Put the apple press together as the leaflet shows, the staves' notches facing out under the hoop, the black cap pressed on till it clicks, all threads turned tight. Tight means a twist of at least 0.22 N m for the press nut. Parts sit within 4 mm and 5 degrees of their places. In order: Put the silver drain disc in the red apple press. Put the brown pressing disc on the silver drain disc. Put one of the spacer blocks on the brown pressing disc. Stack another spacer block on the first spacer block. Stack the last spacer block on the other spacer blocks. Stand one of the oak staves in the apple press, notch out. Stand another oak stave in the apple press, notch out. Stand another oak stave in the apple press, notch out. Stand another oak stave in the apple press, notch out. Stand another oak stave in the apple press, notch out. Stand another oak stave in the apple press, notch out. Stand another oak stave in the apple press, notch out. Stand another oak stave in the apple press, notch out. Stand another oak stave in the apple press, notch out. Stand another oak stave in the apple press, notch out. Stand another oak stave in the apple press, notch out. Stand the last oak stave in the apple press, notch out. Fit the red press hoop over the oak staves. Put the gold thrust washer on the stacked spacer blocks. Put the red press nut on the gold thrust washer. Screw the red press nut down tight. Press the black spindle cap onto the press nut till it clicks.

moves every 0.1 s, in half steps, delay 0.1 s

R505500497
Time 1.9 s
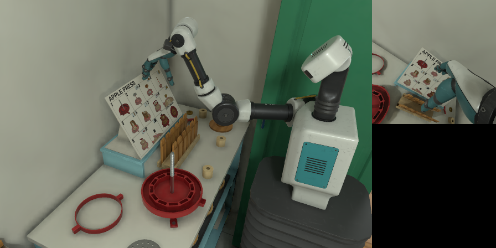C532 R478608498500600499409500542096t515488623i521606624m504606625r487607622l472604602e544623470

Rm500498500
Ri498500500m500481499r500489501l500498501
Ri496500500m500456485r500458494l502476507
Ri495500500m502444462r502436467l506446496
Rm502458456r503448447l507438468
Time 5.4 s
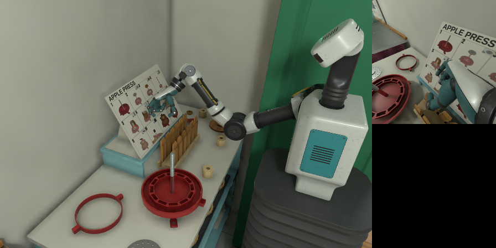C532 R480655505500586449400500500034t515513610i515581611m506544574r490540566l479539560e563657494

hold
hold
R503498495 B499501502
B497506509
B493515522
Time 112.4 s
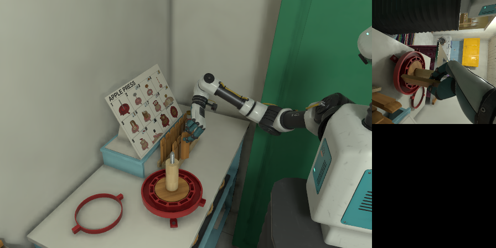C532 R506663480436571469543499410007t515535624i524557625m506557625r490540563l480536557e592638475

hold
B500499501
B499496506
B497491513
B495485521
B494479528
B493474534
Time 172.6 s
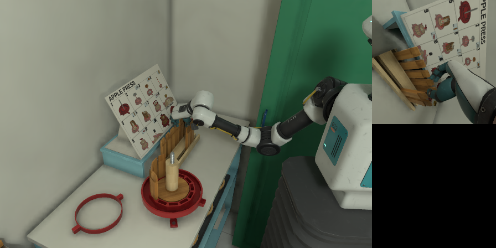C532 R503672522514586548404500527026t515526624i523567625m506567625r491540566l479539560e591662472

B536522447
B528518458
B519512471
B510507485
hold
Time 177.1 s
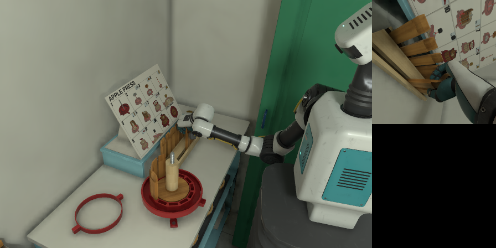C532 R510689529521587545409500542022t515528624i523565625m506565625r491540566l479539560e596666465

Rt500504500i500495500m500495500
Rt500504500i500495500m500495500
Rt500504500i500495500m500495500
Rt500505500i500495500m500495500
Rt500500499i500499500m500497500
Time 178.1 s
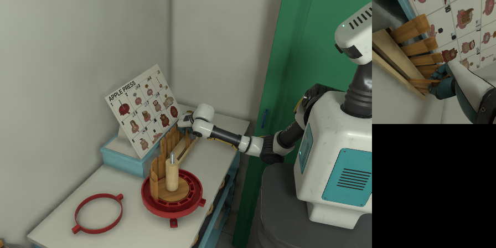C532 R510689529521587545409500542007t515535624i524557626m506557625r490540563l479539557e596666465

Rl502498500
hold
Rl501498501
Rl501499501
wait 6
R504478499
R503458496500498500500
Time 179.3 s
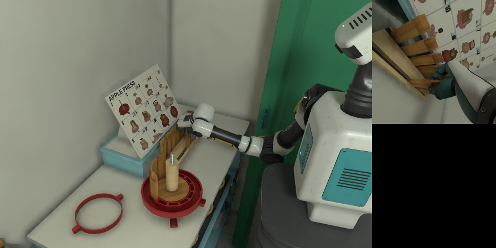C532 R510689529521587545409500542007t515535624i523557625m507556625r490540561l480537557e596666466

R500450490500490500500
R498456477500480500500
R495466454500460500500
R491474433500442500500
R487480420500430500500
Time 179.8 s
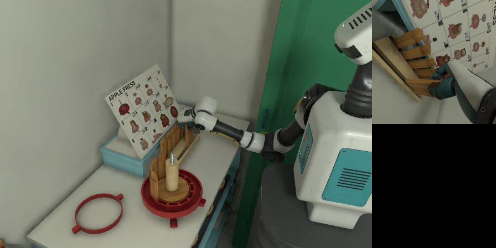C532 R508680524514587548404500528007t515535624i523557625m507556625r490540561l480537557e598664468

R484478415500424502500
R481476411500422502500
R479474408498422500500
R477474408498422500500
R476472407498420500500
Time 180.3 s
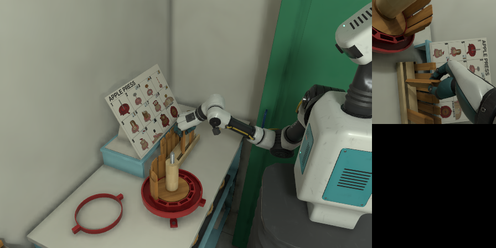C532 R503675503483587547406500466007t515535624i523557625m507556625r490540561l480537557e607663473

R477474412498420502500
R478476414498420502500
R480484425498420502500
R482490435498422500500
R484496448498422500500
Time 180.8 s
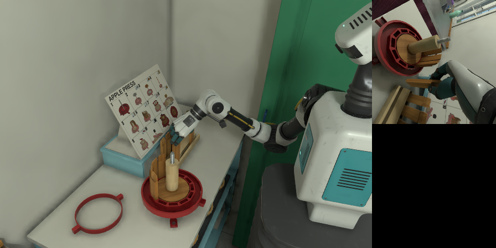C532 R495669480456587523455500411007t515535624i523557625m507556625r490540561l480537557e597659476

R488500457498426500500
R492502466498438500500
R495504475498452500500
R499506485498472500500
R502510492500488500500
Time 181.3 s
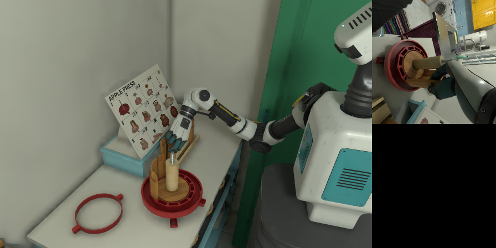C532 R492670470450587498503500400007t515535624i523557625m507556625r490540561l480537557e585657474

hold
R504504499500500500500
hold
hold
hold
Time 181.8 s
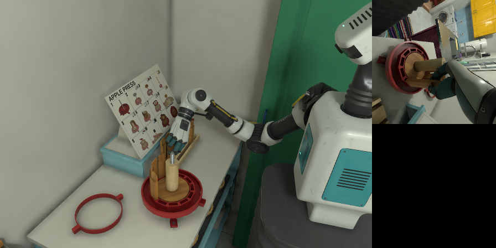C532 R492671469451587495509499400007t515535624i523557625m507556625r490540561l480537557e583657473

R502498498
hold
R502498498
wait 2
R502500498
R503502495502498500500
R502504492502498498500
R502504490502498498500
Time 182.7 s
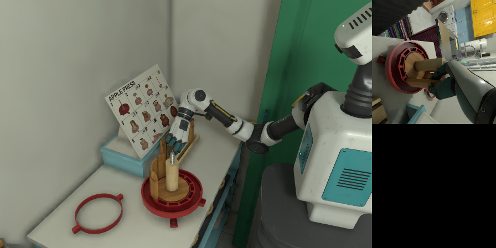C532 R492672469451587495510500401007t515535624i523557625m507556625r490540561l480537557e582658472

R504504491500498498500
R504506491500498498500
R503506495500498498500
R503506496
R504506499
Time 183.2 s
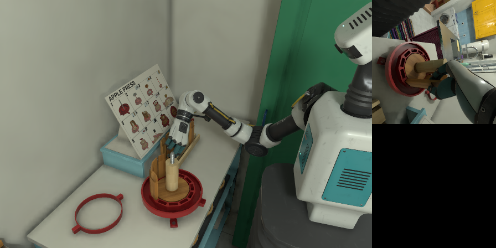C532 R492674467453588494512500401007t515535624i523557625m507556625r490540561l480537557e581659470

R504508499
R504508499
R502510498
R502510498
R502510498
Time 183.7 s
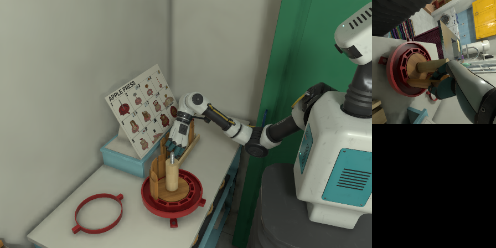C532 R492676467453588494512500401007t515535624i523557625m507556625r490540561l480537557e581659469

R504510499
R504510499
R504508499
R503508496
hold
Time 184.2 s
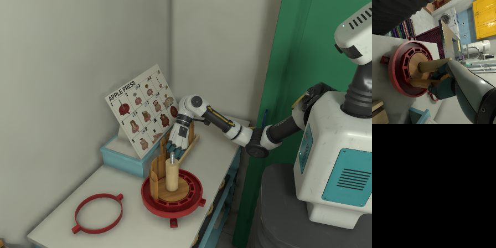C532 R492679468453588494512500401007t515535624i523557625m507556625r490540561l480537557e582660468

R502502498
hold
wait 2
Rt501512496i499494498m499494497l500499500
Rt499500500i500499500m500499500l500500501
Rt500498500i500502500m500502500l500501500
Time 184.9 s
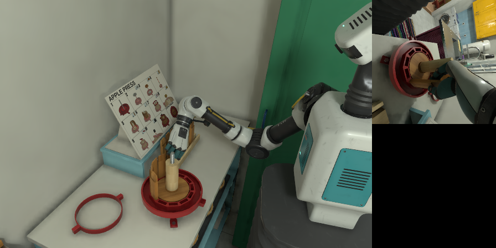C532 R492679467453588494512500401008t515534624i523557626m507557625r490540561l480536557e582660468

Rt500496500i500504500m500504500l500501500
Rt500492500i500510500m500511500r500500501l500501501
Rt500492500i500510500r500500502
Rt500496500i501506500m499506500r500501503l500501502
Rr500501503l500501502
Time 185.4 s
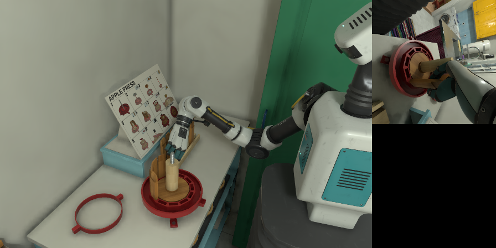C532 R492680468453588494512500401027t515525625i523568626m507567625r490540563l479538558e582660468

Rr500500502l500501501
Rr500500502l500501501
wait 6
R504486499
R504464499
R504440501502504502500
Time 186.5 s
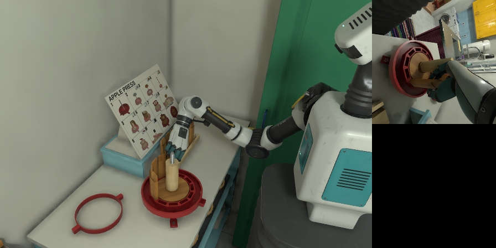C532 R492678468453588494512500401026t515526624i524567626m506567625r490541566l479539560e581659469

R507426505500510502500
R515426519500526500500
R522440535500548500500
R528460553500566502500
R534480566500572502500
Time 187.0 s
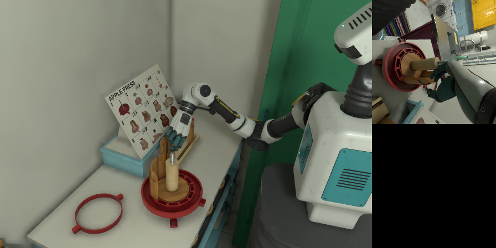C532 R494662473452588506489501401026t515526624i524567626m506567625r490541566l479539560e590655480

R533498580502576502500
R533514590502576502500
R532526596502574502500
R533530600502574500500
R532532598502574500500
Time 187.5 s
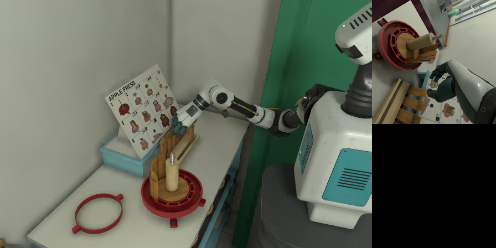C532 R501664495464587533432500426026t515526624i524567626m506567625r490541566l479539560e611648490

R532532598502576500500
R532530594502576500500
R531528590502576500500
R532526586502576500500
R530522583502574500500
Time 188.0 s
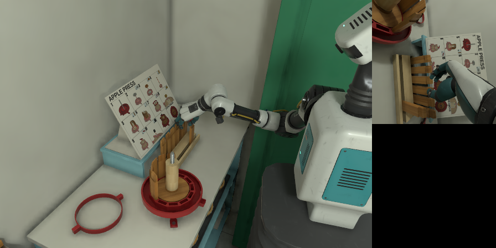C532 R508671520491587548402500481026t515526624i524567626m506567625r490541566l479539560e612653485

R528518577502572500500
R527516569502566498500
R524514554502554498500
R519510538502540498500
R512508523502526498500
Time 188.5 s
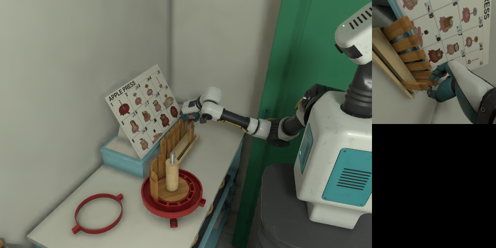C532 R514675537516587546406499534026t515526624i524567626m506567625r490541566l479539560e602657480

hold
R506500499500504500500
hold
hold
hold
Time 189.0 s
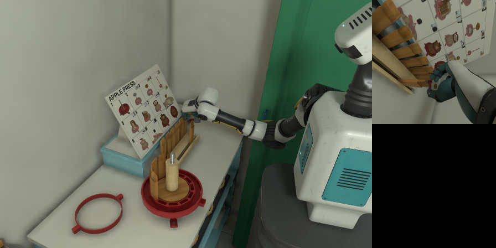C532 R515676539521587545409500542026t515526624i524567626m506567625r490541566l479539560e600657479

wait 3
R507498497
hold
R506498499
hold
hold
R506514499
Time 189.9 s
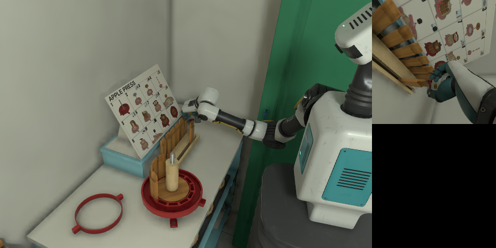C532 R515676539521587545409500542026t515526624i524567626m506567625r490541566l479539560e601657479

R506530499
R506548499
R504552499
R505546497
R505534497
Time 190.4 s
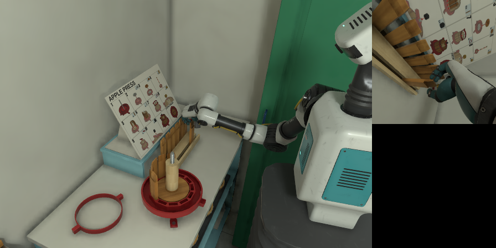C532 R515684540521587545409500542026t515526624i524567626m506567625r490541566l479539560e601660476

R505516497
R504506499
hold
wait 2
Rt500505500i500494500m500495500
R504498499
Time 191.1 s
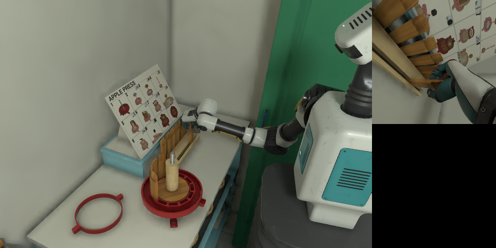C532 R515689540521587545409500542026t515526624i524567626m506567625r490541566l479539560e601661475

Rt500505500i500494500m500495500
Rt500505500i500494500m500495500
Rt500504500i500494500m500495500
Rt500505500i500494500m500495500
Rt500501500i500498500m500495500
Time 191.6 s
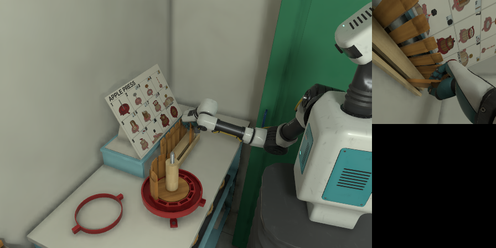C532 R515689540521587545409500542011t515533625i524559626m506560625r490541566l479539560e601661475

Rt500502499i499497499m500500499
Rt501510497i498494498m500497498l500500499
Rt502520493i498490496m500494496r500500497l501500497
Rt503525490i498488495m499490495
R505498497t503523491r500500497
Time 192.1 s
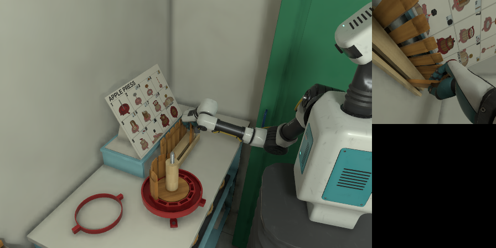C532 R515689540521587545409500542007t515535624i524556626m507557625r490541564l479539558e601661475

Ri497488495r500500497l501500497
hold
Rr500500498l502498500
hold
hold
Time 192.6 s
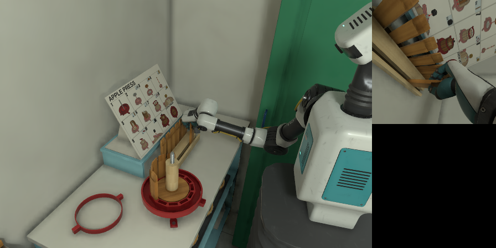C532 R515689540521587545409500542007t515535624i524556626m506557624r490540561l481536557e601661474

Rl501499501
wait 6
R504478499
R505458497500498500500
R503446484502490500500
R501452464500480500500
R499456431500462500500
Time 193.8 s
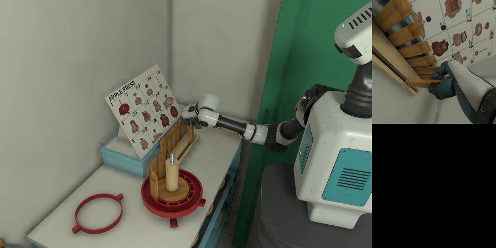C532 R514681537517587547407500536007t515535624i524556626m506557624r490540561l481536557e603659477

R496460399500444500500
R494464378500430500500
R489464369500424500500
R487466369500420500500
R483470370498420500500
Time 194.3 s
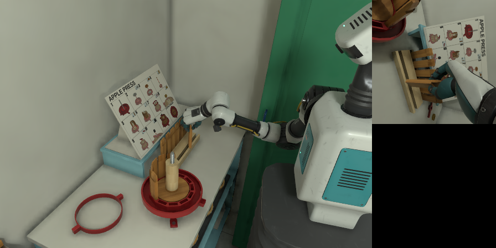C532 R511672508489586549402500479007t515535624i524556626m506557624r490540561l481536557e615658479

R483478372498420500500
R480482374498420502500
R483492382498420502500
R483498391498424500500
R487504410498436500500
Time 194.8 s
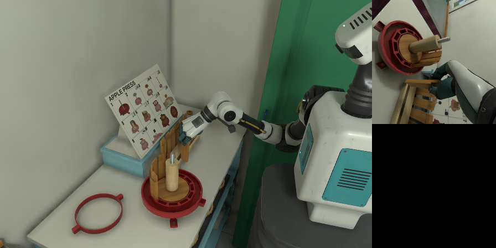C532 R505669478461587532437501422007t515535624i524556626m506557624r490540561l481536557e610661475

R489506431498450500500
R496510458498470500500
R498512479498486500500
R504510493498496500500
hold
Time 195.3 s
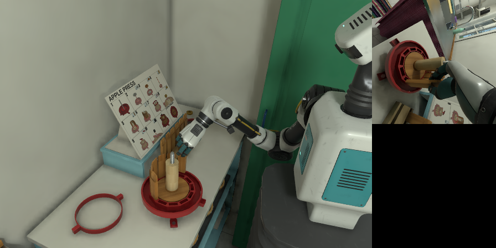C532 R503671467455587521458500409007t515535624i524556626m506557624r490540561l481536557e604664469

hold
hold
hold
R502500498
R501502496498502500500
R500506492
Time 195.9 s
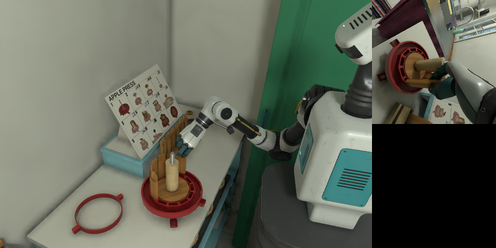C532 R503672467455587520458499409007t515535624i524556626m506557624r490540561l481536557e604665469

R498508491498502498500
R498508491498502498500
R499506494
R503508496
R504508499
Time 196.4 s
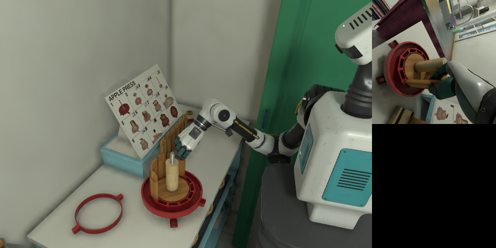C532 R502674465457588519457499410007t515535624i524556626m506557624r490540561l481536557e602667465

R504510499
R504510499
R504512499
R502510500
R502512498
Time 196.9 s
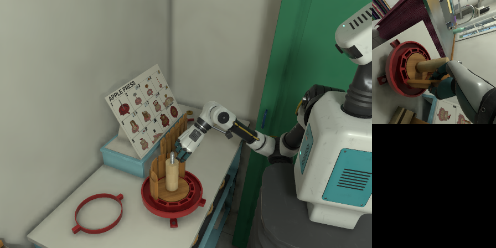C532 R502677465457588519457499410007t515535624i524556626m506557624r490540561l481536557e603667464

R502510498
R504510499
R504510499
R504508499
hold
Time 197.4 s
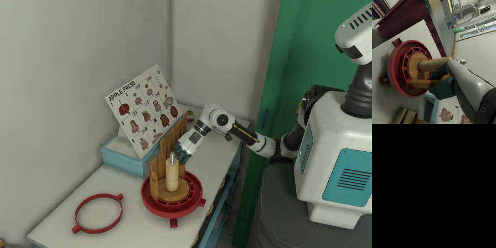C532 R502679465457588519457499410007t515535624i524556626m506557624r490540561l481536557e604668463

hold
hold
hold
R502502498
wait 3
Rt502511497i499494498m500495498l500500501
Rt500501500i500499500m500499500l500500501
Rt500498500i500502500m500502500l501500500
Rt500496500i500504500m500504500l501500500
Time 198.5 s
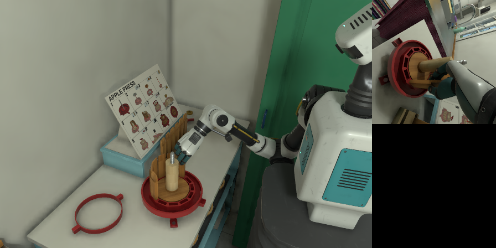C532 R502680465456588519457499410010t514533625i524557626m506558625r490540561l480536557e604668463

Rt501492499i500511499m500510500r500500501l500501500
Rt501492499i500511499m500509500r500500502l499502502
Rt501496500i500507500m500505501
Ri500502500r500500502
Rm501500500r500500502l500501501
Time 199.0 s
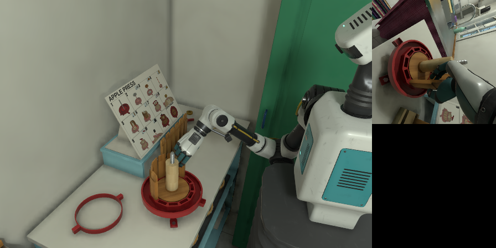C532 R502680465457588519457499410026t515526624i524568625m506567625r491540563l479538559e604668462

Ri500499500
Rr500500502l500501501
Rr500500502
hold
R504498499
R504484499
R504464499
R501440506500502498500
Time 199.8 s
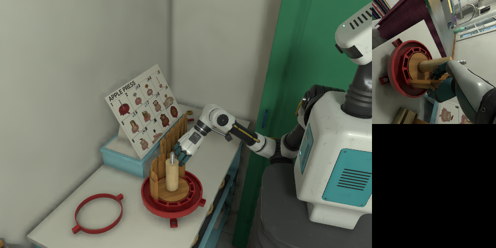C532 R502677465457588519457499410026t515526624i524567625m507567625r491540566l479539560e604667464

R499424516497506495500
R496420542492516488500
R492428580486530479500
R492446611481542474500
R495462627476550475500
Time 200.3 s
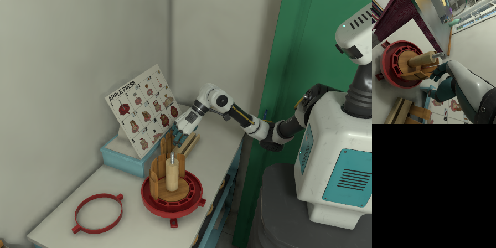C532 R500660479472594518441498419026t515526624i524567625m507567625r491540566l479539560e596654482

R501484631476556479500
R506504632475562483500
R511520629476564485500
R515526629476566487500
R517530630476564489500
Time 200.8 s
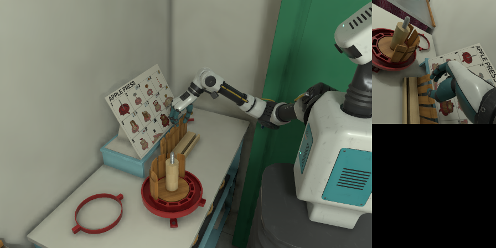C532 R501661512495600504408497460026t515526624i524567625m507567625r491540566l479539560e598641495

R519534628475564493500
R522538627476566495500
R528544624478568500500
R528544616479564502500
R530542606481560502500
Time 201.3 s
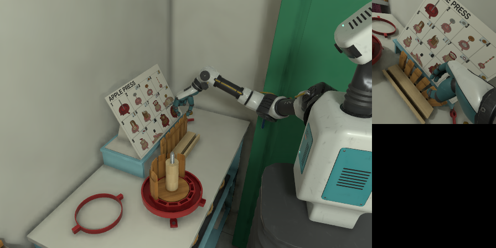C532 R505670544495598483401498516026t515526624i524567625m507567625r491540566l479539560e596635498

R524534582485548501500
R519528557489536502500
R513516529494522501500
R509508508
R509500496502504500500
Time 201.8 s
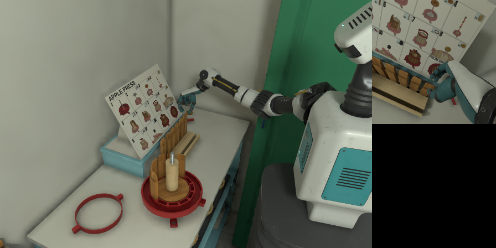C532 R507676558489596475409501542026t515526624i524567625m507567625r491540566l479539560e589633498

hold
hold
hold
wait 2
R507512493
R507528493502500500500
